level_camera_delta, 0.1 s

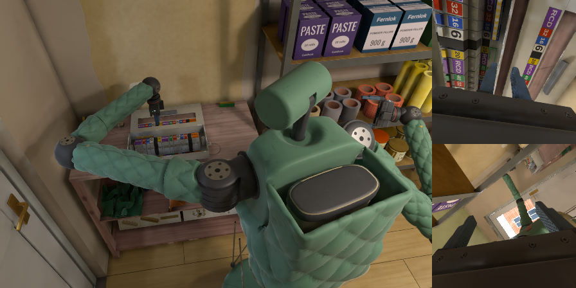R 614 867 1056, -99 -5 13, -10 92 -37, 110. L -322 1030 1205, -1 100 0, -14 0 99, 26. Base. Camera 1139, -2 71 71, 100 2 0

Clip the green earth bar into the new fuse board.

R501500501 L559500534500501500501 B500500500
